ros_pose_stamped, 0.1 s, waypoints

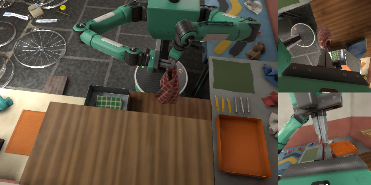R 559 13 468, 4 99 -10, 100 -4 -1, 6. L 560 19 499, -3 -7 -100, 90 -43 1, 2. Base. Camera 1161 -70 1277, -46 -7 -88, -13 99 -1
right_pose: {position: {x: 0.5586, y: 0.0128, z: 0.4678}, orientation: {x: -0.537, y: -0.513, z: -0.482, w: 0.466}}
right_gripper: {position: 0.0063}
left_pose: {position: {x: 0.5604, y: 0.0187, z: 0.4990}, orientation: {x: 0.845, y: 0.534, z: -0.031, w: 0.023}}
left_gripper: {position: 0.0019}
base: {forward: 0.0000, left: 0.0000, turn_left: 0.000}

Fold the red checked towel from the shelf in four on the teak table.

right_pose: {position: {x: 0.5587, y: 0.0125, z: 0.4674}, orientation: {x: -0.538, y: -0.512, z: -0.482, w: 0.465}}
right_gripper: {position: 0.0080}
left_pose: {position: {x: 0.5610, y: 0.0186, z: 0.5000}, orientation: {x: 0.845, y: 0.533, z: -0.031, w: 0.022}}
left_gripper: {position: 0.0000}
base: {forward: 0.0004, left: 0.0000, turn_left: 0.000}
